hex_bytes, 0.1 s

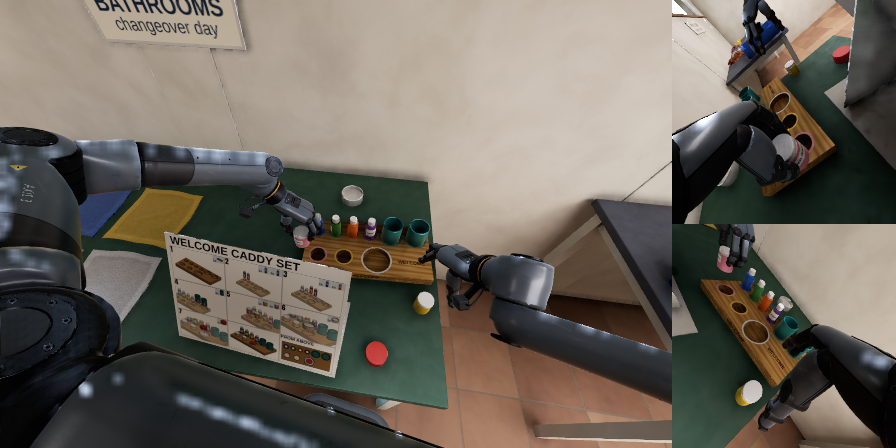R 241 570 283, 0 100 1, -29 -1 96, 96, tips 17 -13 122, 29 106 123, 6 107 125, -13 40 67. L -98 615 446, 0 100 -1, -99 0 15, 36, tips 17 -19 124, 26 -72 125, 6 -71 124, -14 -43 56. Base. Head 16 52. Camera 736, 0 79 62, 100 0 0

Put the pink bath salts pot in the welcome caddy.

80080080080080080000080080080080080080080080080080080080081978782E800800800C64800800800800800800800800800800800800800800800800800
